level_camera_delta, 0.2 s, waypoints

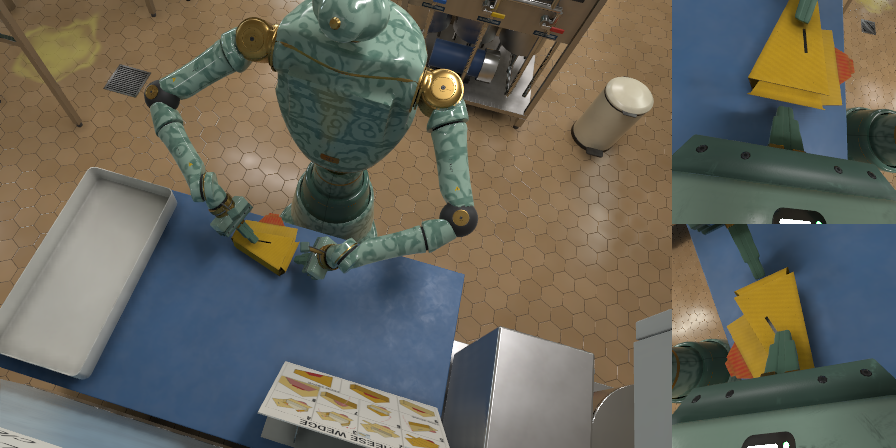R -154 1222 541, 56 74 -36, -54 0 -84, 0. L -20 1245 489, -60 76 23, 36 1 93, 0. Base. Camera 1292, 6 90 44, 100 -7 0

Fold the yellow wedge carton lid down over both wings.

R500501500500500500501 L488504505501500503500 B500500500
